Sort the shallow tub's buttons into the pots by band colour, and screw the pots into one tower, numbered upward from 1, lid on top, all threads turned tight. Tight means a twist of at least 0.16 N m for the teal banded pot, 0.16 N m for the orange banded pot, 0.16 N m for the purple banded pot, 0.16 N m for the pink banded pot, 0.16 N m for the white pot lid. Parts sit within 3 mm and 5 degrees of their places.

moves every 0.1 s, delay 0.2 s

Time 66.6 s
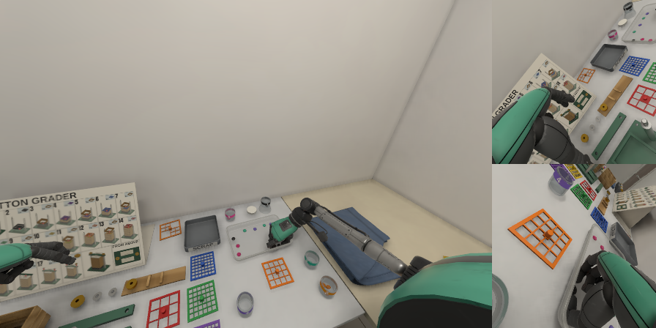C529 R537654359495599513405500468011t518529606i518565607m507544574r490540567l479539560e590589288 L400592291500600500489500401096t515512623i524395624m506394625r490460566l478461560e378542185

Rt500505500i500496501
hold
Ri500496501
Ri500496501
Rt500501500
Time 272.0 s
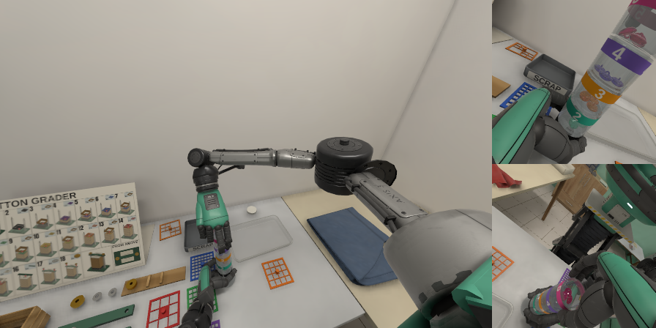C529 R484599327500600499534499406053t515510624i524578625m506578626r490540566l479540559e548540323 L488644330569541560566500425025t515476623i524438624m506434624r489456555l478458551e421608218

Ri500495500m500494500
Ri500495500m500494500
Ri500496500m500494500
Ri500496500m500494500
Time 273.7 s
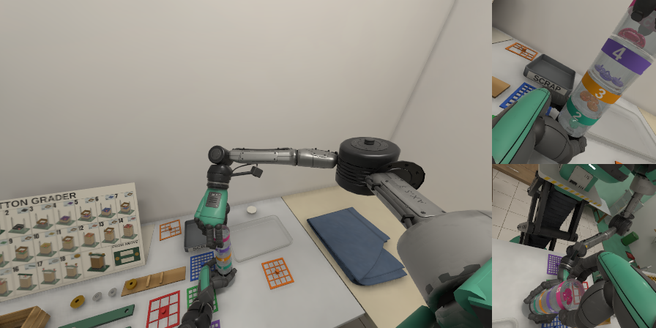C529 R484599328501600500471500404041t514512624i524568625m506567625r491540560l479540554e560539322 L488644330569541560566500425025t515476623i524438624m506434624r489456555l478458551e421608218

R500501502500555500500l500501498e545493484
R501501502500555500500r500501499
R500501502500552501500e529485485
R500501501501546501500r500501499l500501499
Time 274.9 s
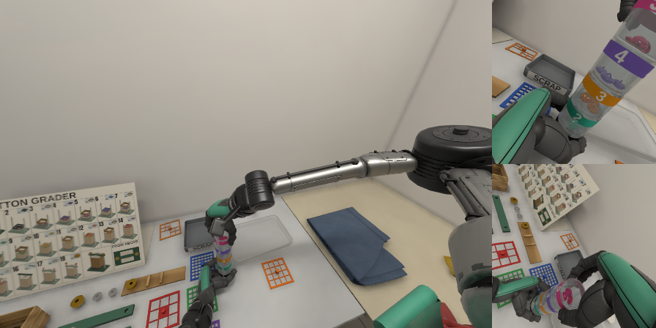C529 R484599329500600499425500566040t515513624i523568625m505567625r490543556l478542551e587530312 L488644330568541560566501425025t515476623i523439624m506434624r489456555l478458551e421608218

R501501500501555499500
R501501499501554499500
R501500499500546499500e453503510
R501500499500536499500
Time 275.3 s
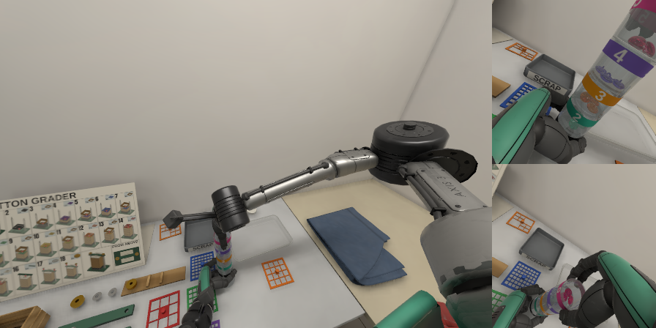C529 R485599330499600500490500600040t512513624i524568625m506568625r490543556l478542551e572531319 L488644330568541560566500425025t515476623i523439624m506434624r489456556l478458551e421608218

R501500500500522499500t509523497
hold
Rt514523497m500485495
hold
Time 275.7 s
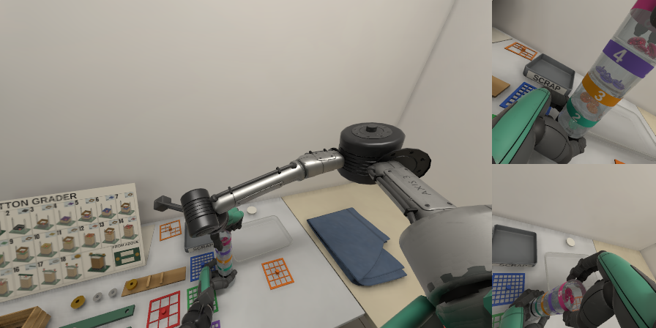C529 R485600329499600501532500595039t507513624i524567625m506568625r490543556l478542551e558532322 L488644330569541560565500424025t514476623i523439624m506434624r489456556l478458551e421608218

Rt516524496
R500500501
R499500502t513521497i498491497m499487495
R499500503500502500500t505508500i499496499m499494498
Rt499500500i500501500m500501500
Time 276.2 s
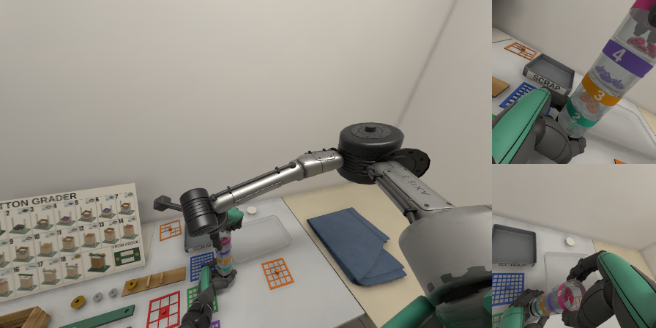C529 R485600330500600500532500595040t509513624i524567625m507568626r490543556l478542551e558532322 L488644330569541560565500424024t514476623i523439624m506434624r489456556l478458551e421608218

Rt500499500
Rt501499500i500502500m500502500
Rt501498500i500502500m500502500
Rt502496500i500505500m500505500
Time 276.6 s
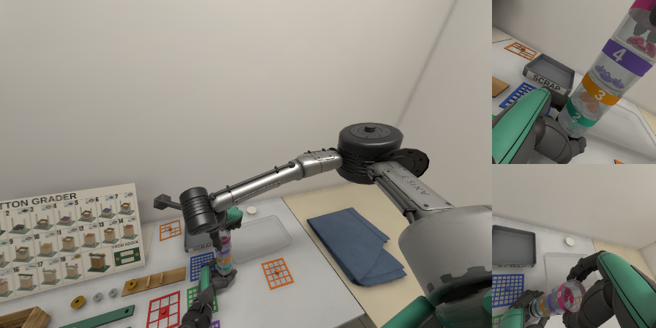C529 R485600330500600500533500594043t507511624i524568625m507570626r490543556l478542551e558533322 L488644330569541560565500424025t514476623i523439624m506434624r489456556l478458551e421608218

Rt504494500i500514500m500512500r500497503l500499501
Rt505497500i499512500r500498506l501498505
Rt505501501m499507500r500499505l500498504
Rt504505501r500500503l501498506
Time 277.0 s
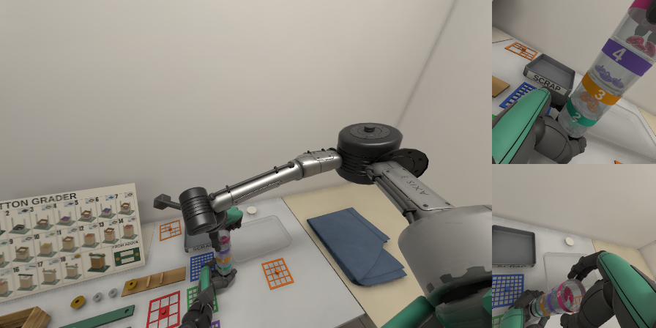C529 R485600330500600500533500594056t510506624i524577625m507578626r490541557l478542551e557533322 L488644330569541560566500425025t515476623i523439624m506434624r489456556l478458551e421608218

R500496500r500501504
R500491500l501499504
R500484500t501502500l500500502 Lt501469490i499507498
R500479501t501499499i500502500m500502499r500500502
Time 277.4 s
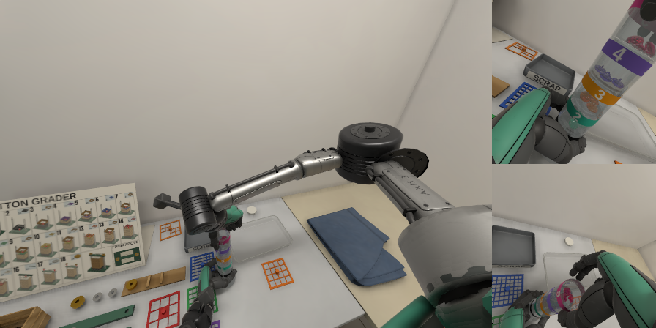C529 R485599330500600500533500594057t514510625i523582625m506582626r490541563l479539558e557533322 L488644330569541560566500425025t515476623i523439624m506434624r489456556l478458551e421608218

R501483506t500498499i500503500m500503499l500500501
R504491513t500498500
R509497525500501500500m500502500r500499501
R513501538e517499498
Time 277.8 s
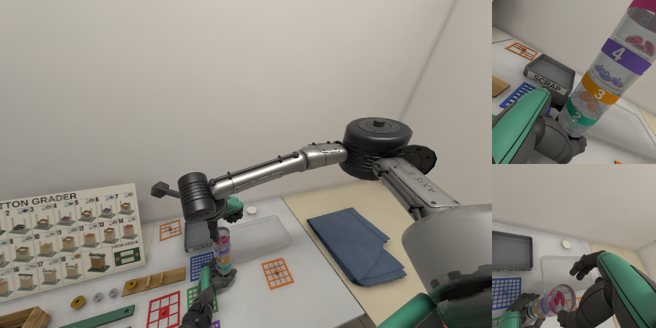C529 R485592331500600500533500594060t515509624i524584625m506584625r490541565l479539559e559530322 L488644330569541560566500425024t515476623i524439624m506434624r489456556l478458551e421608218

R516508548500501500500e518501497
R518516554500502500500e516505497
R518526555
R518534553
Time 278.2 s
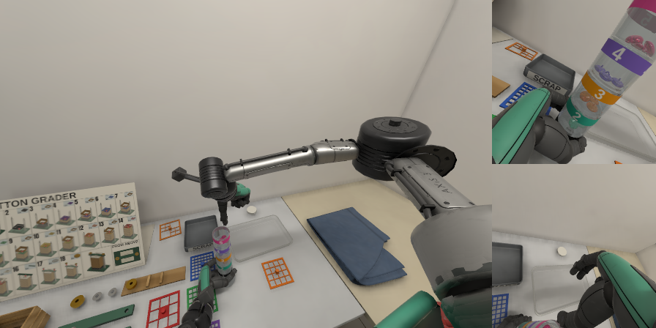C529 R491593347500600500535500594062t515508624i524585625m506585625r490540566l479539560e565529321 L488643330569541560566500425024t515476623i524439624m506434624r489456556l478458551e421608218

R518541551500501500500
R518542551501502500500
R517543551
R517544550501501500500e488519503
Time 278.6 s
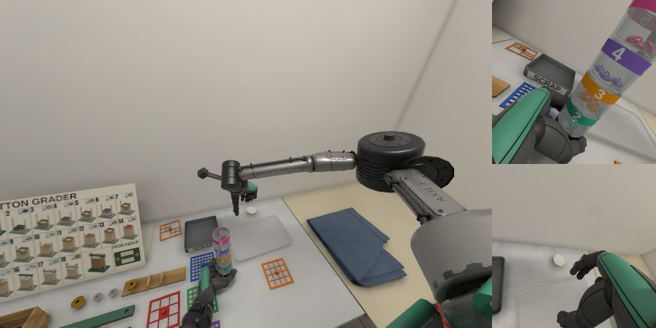C529 R499608369500600499537501593062t515509624i524585625m506585625r490540566l479539560e568536321 L488644330569541560566500425024t515476623i524439624m506434624r489456556l478458551e421608218

R516543550501501501500e484521503
R516542550501502501500e478524503
R515539546e475525501
R513537540501501500500
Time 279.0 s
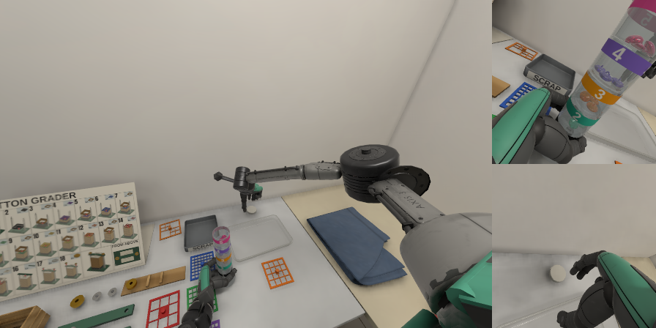C529 R506625390500600499539500592062t515509624i524585625m506585625r490540566l479539560e563544322 L488643330569541560566500425024t515476623i524439624m506434624r489456556l478458551e421608218

R508529529
R504522518
R501512509
R500506503
